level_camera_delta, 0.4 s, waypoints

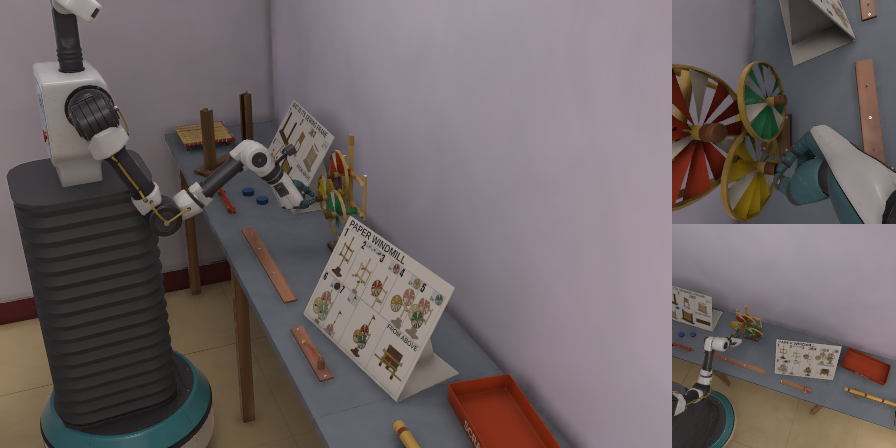R -65 957 1973, 58 44 69, 25 70 -66, 0, tips 15 40 123, 16 54 125, 7 44 67, -10 42 59, -22 40 54. Base. Camera 1917, 0 47 88, 100 -1 0

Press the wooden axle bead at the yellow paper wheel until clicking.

R475512446487497498513t500486501i499513500m500500503r500499504l501499504 B501500500
